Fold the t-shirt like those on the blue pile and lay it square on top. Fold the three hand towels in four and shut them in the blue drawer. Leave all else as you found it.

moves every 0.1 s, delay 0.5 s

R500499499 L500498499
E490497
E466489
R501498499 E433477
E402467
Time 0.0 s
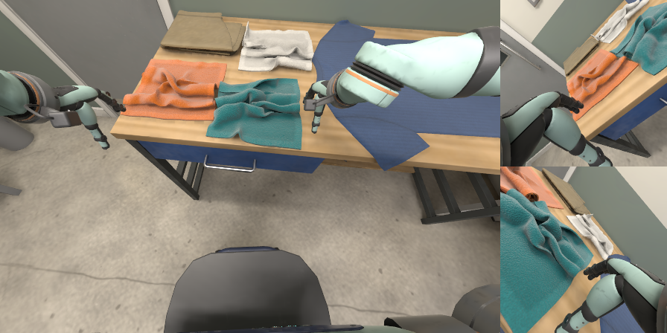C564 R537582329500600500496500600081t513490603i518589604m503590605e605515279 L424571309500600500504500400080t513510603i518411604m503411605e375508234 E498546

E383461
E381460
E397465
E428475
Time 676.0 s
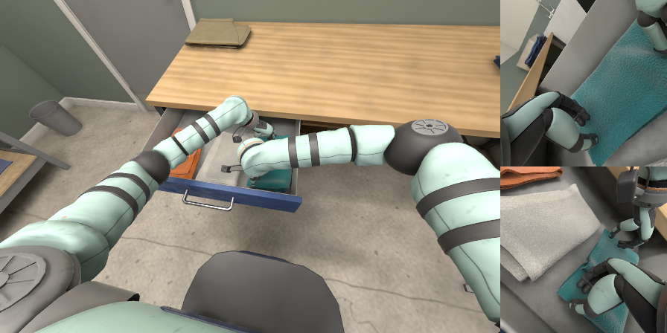C561 R494632311493594467518534592020t513523605i518556605m503556606e563558289 L504633355498599515400499497023t512478604i518441605m504442606e429588299 E512546

R517473500504497499500t500496500i500504500m500503500 L485477492498499497500
R520474500504497499500t500499500i500501500m500501500 L483479492498499497500
R522476500504497500500t500497500i500503500m500503500 L481481490499499497500
R524478500505497500500t500499500i500501500m500501500 L479482489499499497500
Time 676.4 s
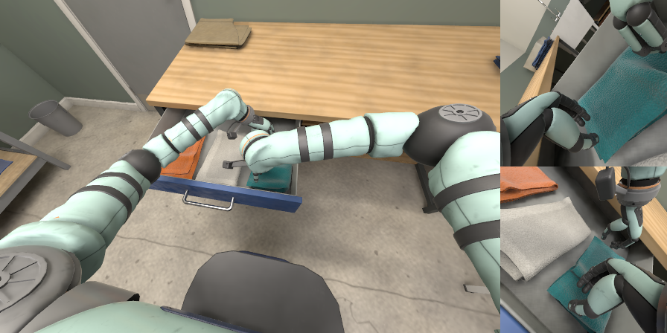C561 R497622311494596471515530594023t513522605i518557605m503557605e567551290 L501625353502599514400503495022t513478604i517443605m504443605e424586299 E512546

R526480500505497499500t500497500i500504500m500504500 L478483489498499497500
R528481500504497499500t500499500i500501500m500501500 L478484489498499497500
R530483500504497500500t500496500i500504500m500504500 L477486488498499497500
R531484500504497500500t500499500i500501500m500501500 L476487487498499496500
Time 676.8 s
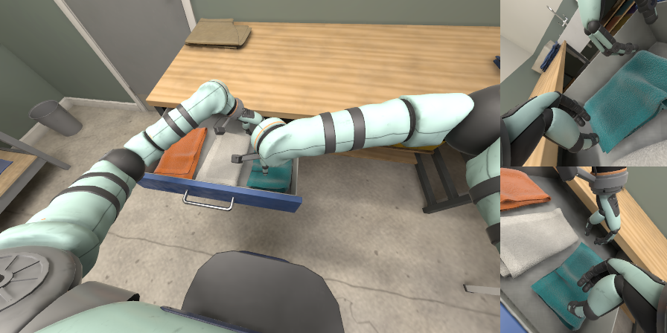C561 R504610312496597477510523597027t513519604i518559605m503559605e576543288 L495615350506599512401507493022t513478604i517443605m504443605e414583298 E512546

R531485500504498499500t500496500i500504500m500504500 L476487486499499496500
R531487501504498499500t500499500i500501500m500501500 L476488486499499497500e480498485
R531489501504497500500t500496500i500503500m500503500 L476490486498499497500
R532490501505497500500t500499500i500501500m500501500 L477491486498499497500
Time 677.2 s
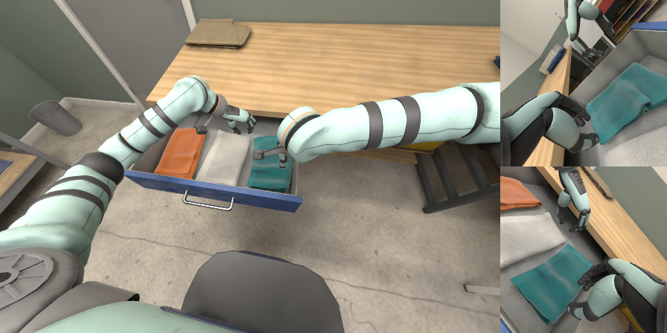C561 R516602313497599484506516599032t513517604i518562605m503562605e588537283 L485608345511599511401512491022t513478604i517443605m504443605e403581294 E512546

R532490501505497499500t500496500i500503500m500504500 L477491485499499497500
R531491501504497499500t500499500i500501500m500501500 L477491485499499497500
R531492501504497500500t500496500i500504500m500504500 L477492485498499497500
R531494501505497500500t500499500i500501500m500500499 L477493485498499497500
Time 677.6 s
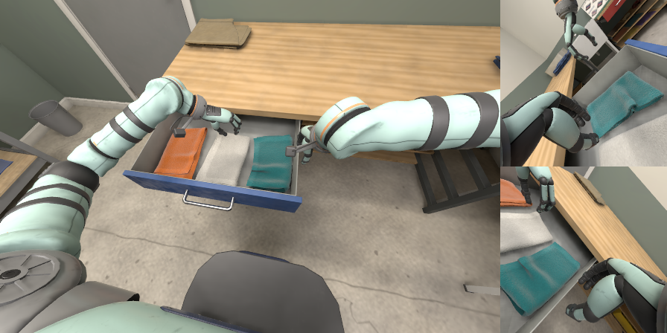C561 R529595313498600491502509600038t512515604i518565605m503565605e601534275 L474603339516598509402517489022t513478604i517443605m504443605e392579286 E512546

R530494501505498500500t501496500i500504500m500503500 L478493485498499497500
R529494501504498499500t501499500i500501500m500501500 L479494485499499497500
R526495501504497499500t500496500i500503500m500503500 L481495486499499498500
R522496500503498500500t500499500i500501500m500501500 L484495488499499498500
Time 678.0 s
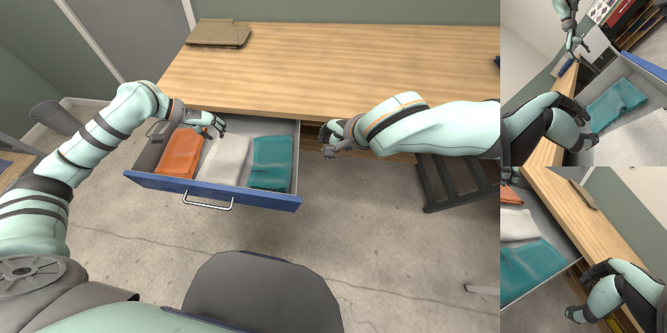C561 R543591315499600498497502600043t512512604i518567605m503567605e613533263 L464599333521597508403522487022t513478604i517443605m504443605e382576278 E512546

R518496500503499500500t500497500i500502500m500503500 L487496491499499498500
R514497500502499500500m500502500 L490497493
R509498500501499500500 L494497495
Ri500501500
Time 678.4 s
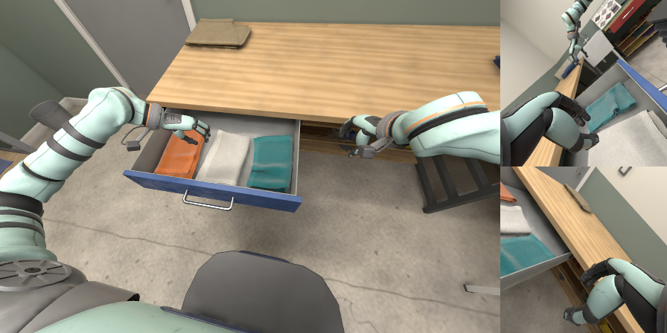C561 R557589316499600504493496600048t513509604i518570605m503569605e621532250 L454596327526596507405527485022t513478604i517443605m504443605e375573267 E512546

hold
hold
hold
hold
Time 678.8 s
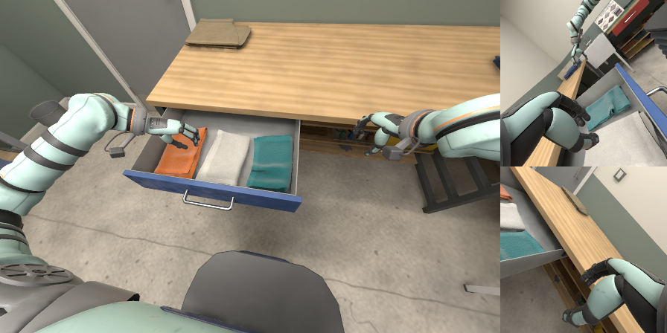C561 R565588317499600508490491599052t513507604i518571605m503572605e624532242 L448595323528596506406529483022t513478604i517443605m504443605e371572261 E512546

B494500500
B482500500
B467500500
B455500500
B447500501
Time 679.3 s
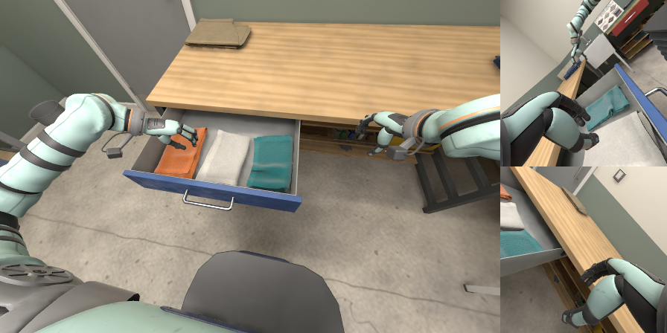C561 R566588317499600509490491599053t513506604i518572605m503572605e625531241 L447595322528596506406529483022t513478604i517443605m504443605e371572260 E512546

B445500501
B448500500
B456500500
B469500500
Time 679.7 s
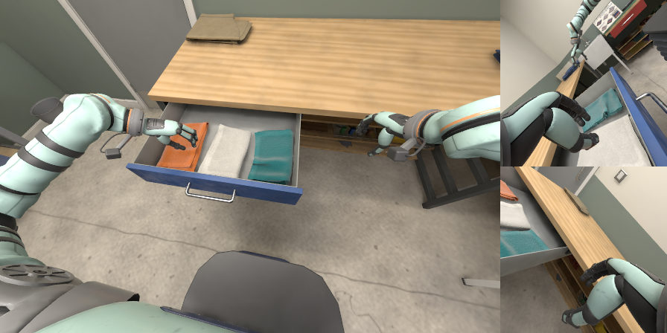C561 R566588315499600508490492599053t513506604i518572605m503572605e625531241 L447595321528596505406529483022t513478604i517443605m504443605e370571260 E512546

B484500500
L501501503499500500500
hold
hold
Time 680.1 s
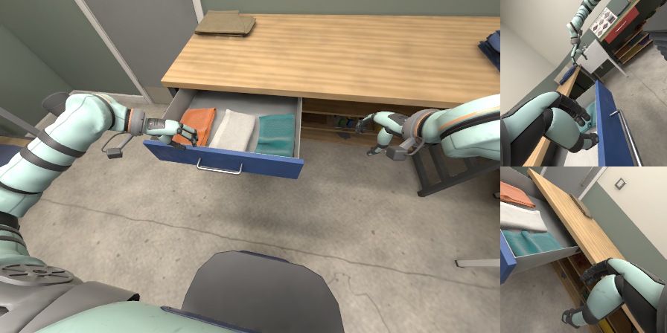C561 R566588317499600509490491599053t513506604i518572605m503572605e626532245 L447595323528596506406529483022t513478604i517443605m504443605e371572264 E512546

hold
L499496495
hold
hold
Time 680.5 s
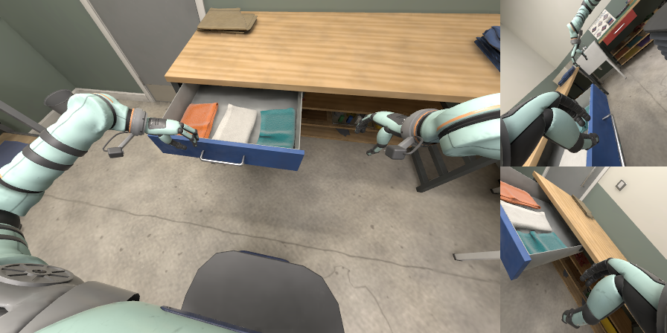C561 R566588317499600509490491599053t513506604i518572605m503572605e625532242 L448595323528596505406529483022t513478604i517443605m504443605e371572262 E512546

hold
hold
hold
L501500498501498499500
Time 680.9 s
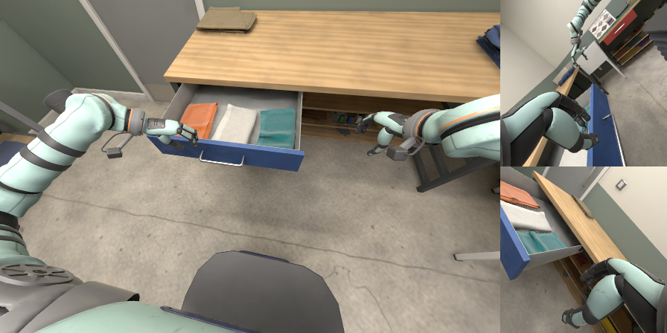C561 R566588317499600509490491599053t513506604i518572605m503572605e625531241 L447595323528596505406529483022t513478604i517443605m504443605e371572261 E512546

L502502498501495499500t500501500i500499500m500499500
L503503498501493498500
L503504498501492498500t500502500i500498500m500498500
L504506498501490498500
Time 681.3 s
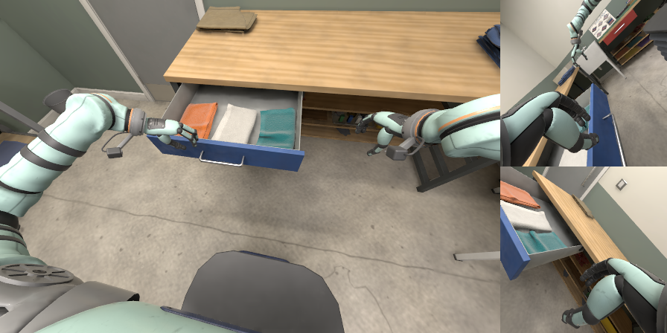C561 R566588317499600509490491599053t513506604i518572605m503572605e625531241 L447595322528596505406529483022t513478604i517443605m504443605e371572260 E512546

L505507498502488497500t500502500i500498500
L505507497502488496500m500499500
L505508497502487496500t500502500m500498500
L505508498502487497500t500501500i500499500
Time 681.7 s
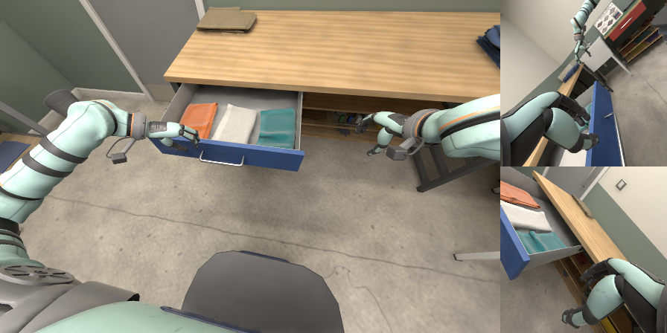C561 R566588317499600509490491599053t513506604i518572605m503572605e625531241 L448597322530595509408531476023t513479604i518443605m504442605e370573258 E512546

L505508498502487497500t500502500i500498500m500498500
L506508498502487497500
L506508498502487497500t500502500i500498500m500499500
L505508497502487497500m500499500
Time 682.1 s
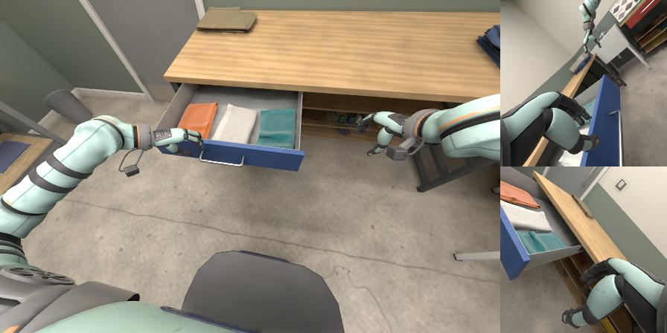C561 R566588317499600509490491599053t513506604i518572605m503572605e625531241 L450600322532593516416536460027t512481604i518441605m503441605e370577252 E512546

L505508498503488497500t500502500i500499500m500498500e521533482
L505509498503488497500i500499500
L506509498503487497500t500502500i500498500m500498500
L505509498503487498500
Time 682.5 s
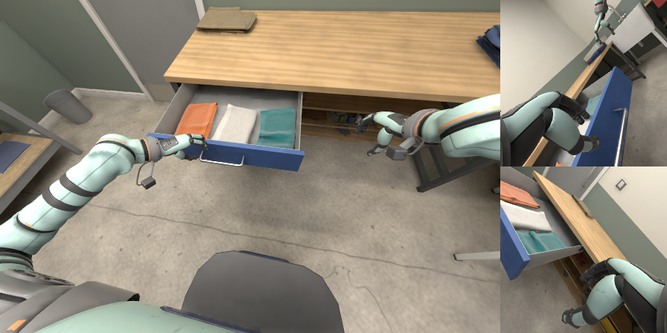C561 R566588317499600509490491599053t513506604i518572605m503572605e625531241 L453604322532591525427541445030t512482604i518439606m503439605e372584246 E512546

L505509498504487499500t500502500i500498500m500499500
L505509499504487499500m500499500
L505509499504487498500t501502500i500498500m500498500
L506509498504488498500i500499500
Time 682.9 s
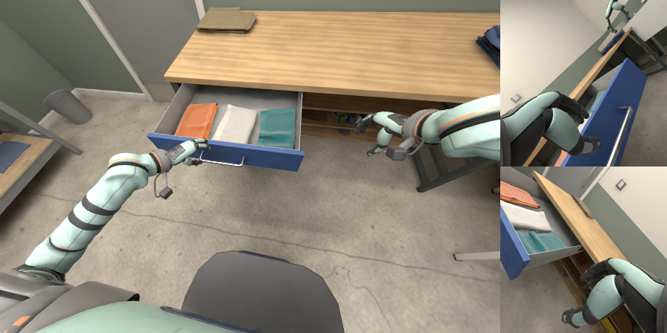C561 R566588317499600509490491599053t513506604i518572605m503572605e625532242 L455609322531588535441547434034t512484604i518438606m503437605e381597238 E512546

L505509498503488499500t500502500i500498500m500498500
L505509499503488499500
L505509499504488499500m500499500e537509482
L504509499503489499500t500501500e530505485
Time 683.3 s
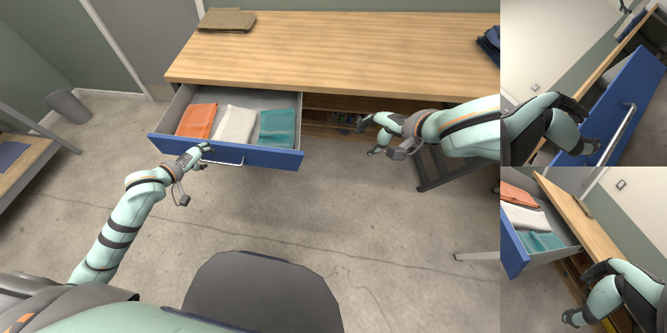C561 R566588317499600509490491599053t513506604i518572605m503572605e625532242 L457614322526585545457552426037t512486604i518436606m503436605e395610228 E512546

L503507499503491499500t500501500i500499500m500499500e525503488
L503504499502493499500e519501492
L502503499501495499500e513501495
hold
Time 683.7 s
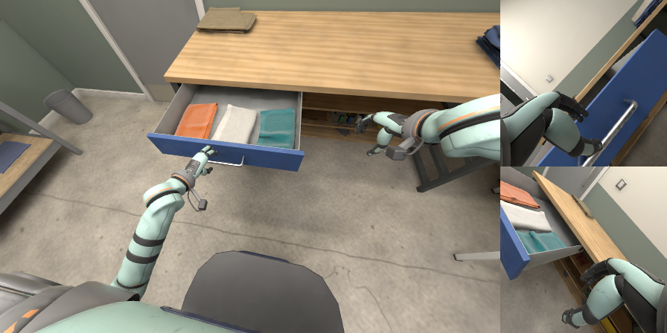C561 R566588317499600509490491599053t513506604i518572605m503572605e625532242 L459618322518582554472557423041t513487604i518434606m503434605e414617218 E512546

hold
hold
hold
hold
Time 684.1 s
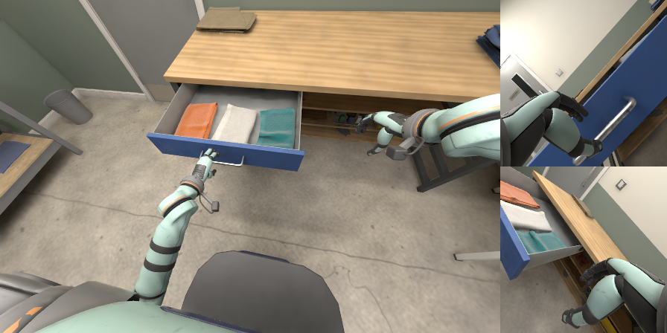C561 R566588317499600509490491599053t513506604i518572605m503572605e624532242 L461621322512580559483560422042t512488604i518433606m503433605e425619212 E512546

L499499500
hold
L499499500
hold
L499499499
hold
L499500500
L500502501e498500503
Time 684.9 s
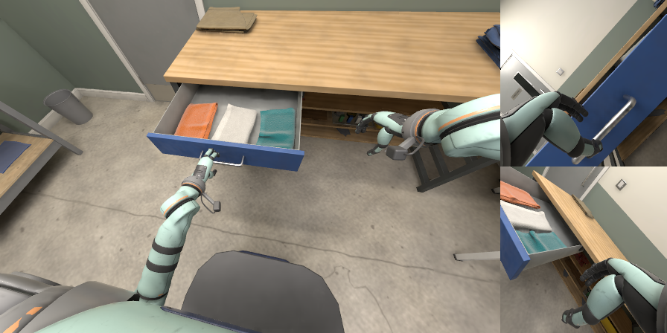C561 R566588317499600509490491599053t513506604i518572605m503572605e624531242 L461622322512580559484560422042t512488604i518433606m503433605e426619212 E512546

L500504502501499500500t500499500i500501500m500501500e496500504
L500506503e495501505
L500506503t500497500i500502500e495501506
L501507503t501491499i500506499m500503499e496501506
L501507504t500497500i500502500m500501500e496501506
L500507504t500501500m500501500e496501507
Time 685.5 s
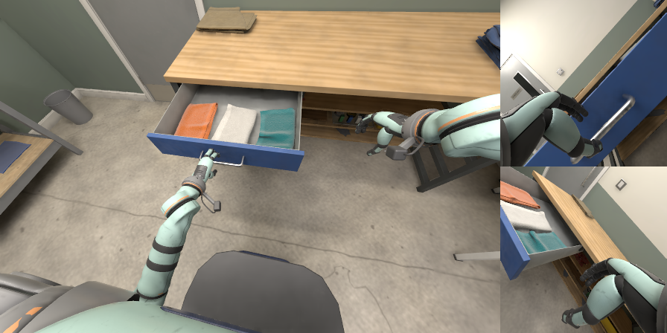C561 R566588317499600509490491599053t513506604i518572605m503572605e624532242 L461623323512580559484560422042t512488604i518433606m503433605e425619212 E512546

L500506504t500503500m500501500e496501506
L501506504t500502500m500501500e497501506
L501506503m500501500e497500506
L500505503e496500506
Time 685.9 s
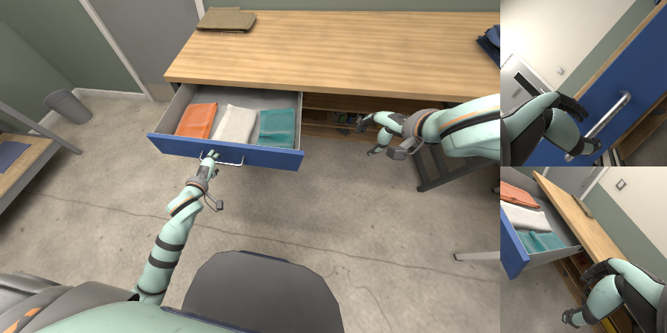C561 R566588317499600509490491599053t513506604i518572605m503572605e624531242 L461626324511579560485561422035t513483604i518437605m503435605e423619214 E512546

L500502502e497501505
L500500500
hold
hold
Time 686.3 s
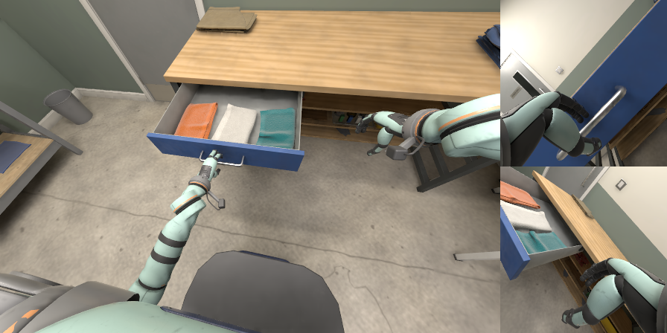C561 R566588317499600509490491599053t513506604i518572605m503572605e625531242 L462630327511579560485561422037t513485604i518436606m503436605e422619216 E512546

Li500501499
Lt501490499i500508499m500503500
Lt500498500i500502500m500502500
Lt500492499i500505500m500503500
Lt501479494i499513497m500508498
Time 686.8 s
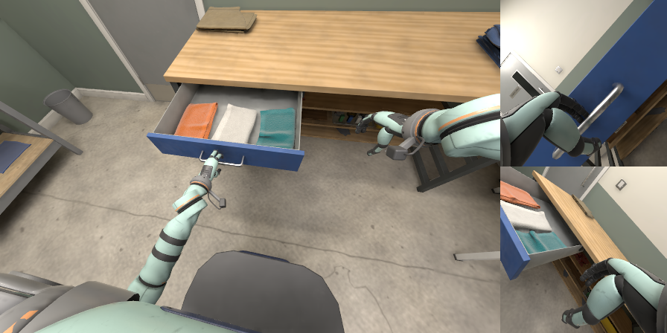C561 R566588317499600509490491599053t513506604i518572605m503572605e624531242 L462631327511579560485561422036t513485604i518436606m503436605e421619217 E512546

Lt500497500i500502500m500501500
Lt501490498i500507498m500504499
Lt499508503i501496501m500498501
Lt500495499i500505499m500503500
Lt502483493i499512496m500507498
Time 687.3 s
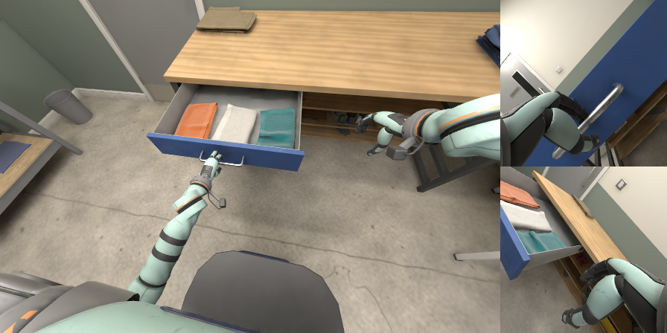C561 R566588317499600509490491599053t513506604i518572605m503572605e625531242 L462631327511579560485561422027t513479604i518441605m503438605e421619217 E512546

Lt504468483i499522491m500513496
Lt503476487i499518492m500510496
Lt502484493i500514495m500505499
Lt500493498i501508498m500500501
Lt500495499i503506499m500498502
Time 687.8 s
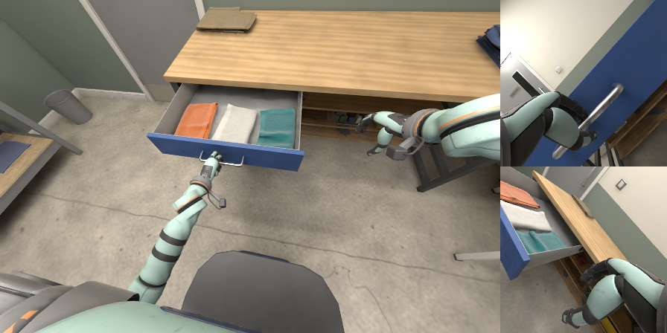C561 R566588317499600509490491599053t513506604i518572605m503572605e624531242 L462631327511579560485561422013t513471603i518447604m503442604e421619217 E512546

Lt500493497i501507497
Lt500490495i500509496m500500499
Lt502479488i499517492m501506497
Lt503476485i499519490m501507497
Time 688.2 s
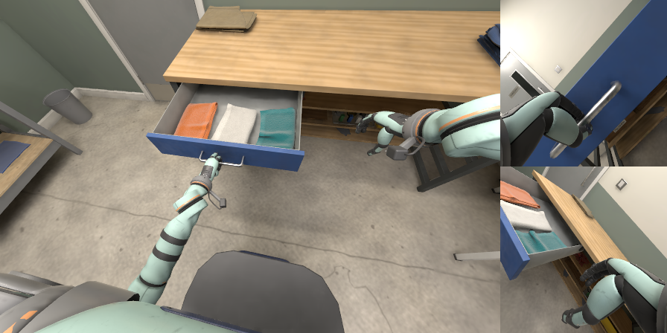C561 R566588316499600509490491599053t513506604i518572605m503572605e624531241 L462632327511580559484560422000t514462600i515453603m503451602e421619217 E512546

Lt503474484i498521489m501509497
Lt503474484
Li497521489
Li498522489
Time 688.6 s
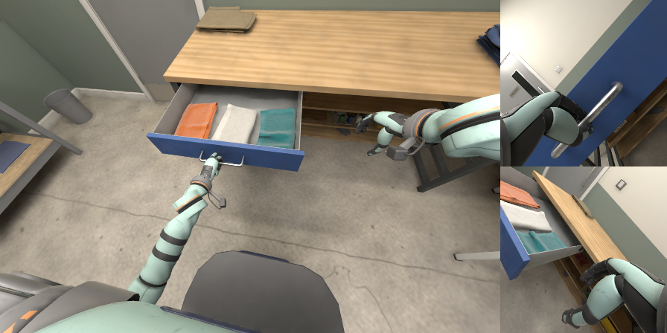C561 R566588316499600509490491599053t513506604i518572605m503572605e625531241 L462632327511580559485560422000t514463601i517452604m503450603e421619217 E512546

Lt504474483m499506497
Li499523487
hold
hold
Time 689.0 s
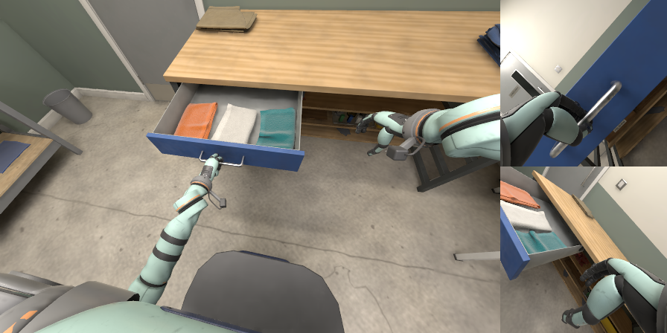C561 R566588316499600509490491599053t513506604i518572605m503572605e625531241 L462632327511580559485560422000t514461601i518454603m504454602e421619217 E512546

L499494500501500499500
L500493503e493500509
L500493506t505472483i499522488m501504499e493501513
L501493509t506471482e498502514
L502493513t506470481i499518490m501504498e500502516
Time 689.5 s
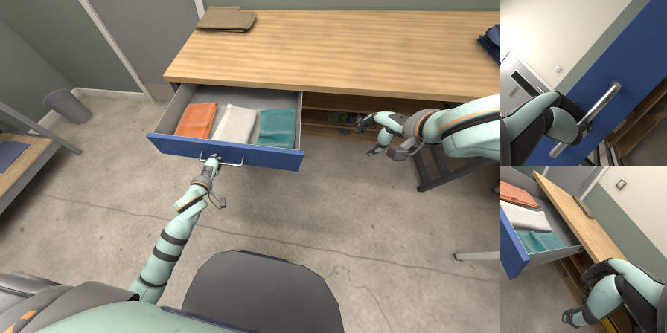C561 R566588316499600509490491599053t513506604i518572605m503572605e624531241 L462632327511580559485560422000t513461601i517454604m503455602e421619217 E512546

L502493516t507468480m501505498e500502520
L503494520t507467479e501503523
L503494522e501503525
L504494523500501500500e501502526
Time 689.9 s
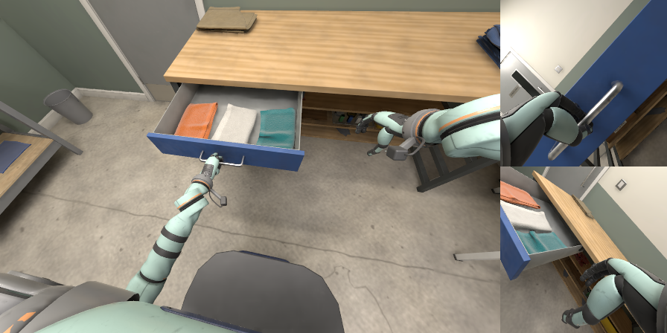C561 R566588317499600509490491599053t513506604i518572605m503572605e625531241 L463632330512579560485561422000t511463602i517460602m503458601e420619220 E512546

L504493523
L503493523
L504493523
L504493523
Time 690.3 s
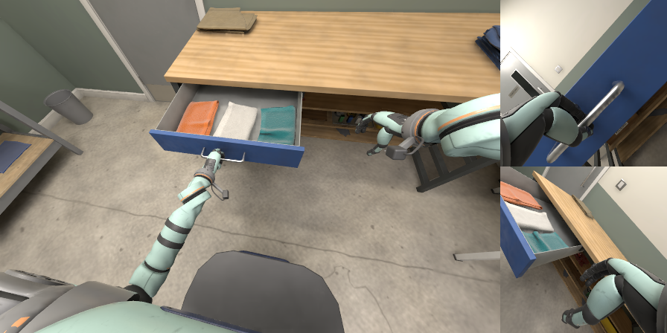C561 R566588317499600509490491599053t513506604i518572605m503572605e625532242 L464632336512579560485561422000t511465602i517462602m505459602e421621226 E512546

L504493523
L504493523
L504493523
L504493523
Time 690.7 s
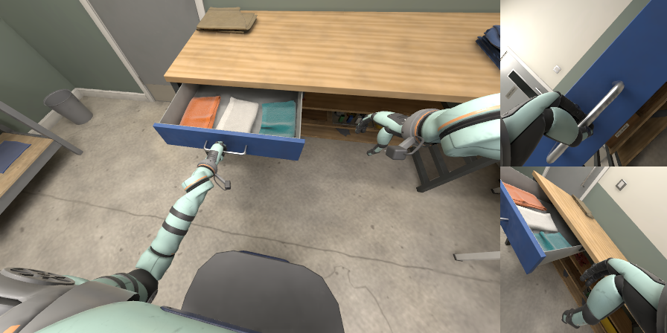C561 R566588317499600509490491599053t513506604i518572605m503572605e625532242 L465632344512579560485561422000t511465603i517462601m505459602e422621234 E512546

L504493523
L503493523
L504493523
L504493524
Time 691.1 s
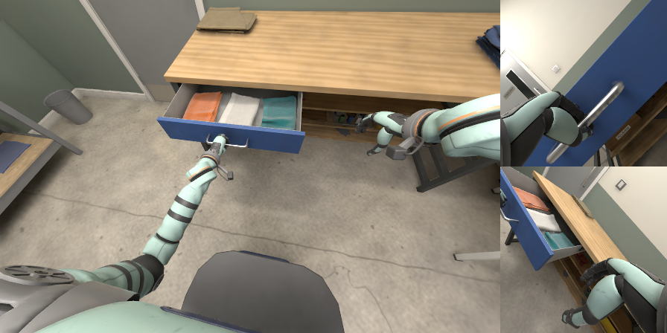C561 R566588317499600509490491599053t513506604i518572605m503572605e625532242 L467632352512579560485561422000t511465603i517462601m505459602e424621242 E512546

L504493524
L503493523
L503492523
L504492523
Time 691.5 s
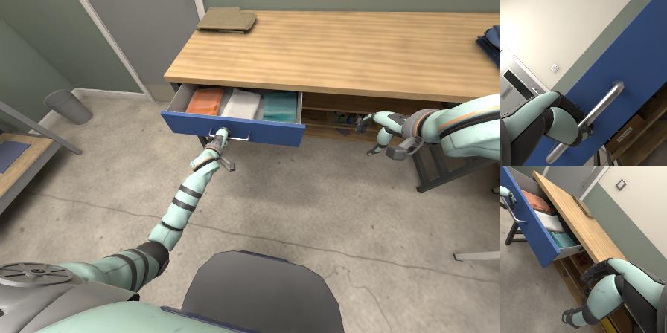C561 R566588317499600509490491599053t513506604i518572605m503572605e625532242 L468632360512579560485561422000t511465602i517463601m505459602e425620250 E512546

L504492523
L503492523
L503492523
L504492523
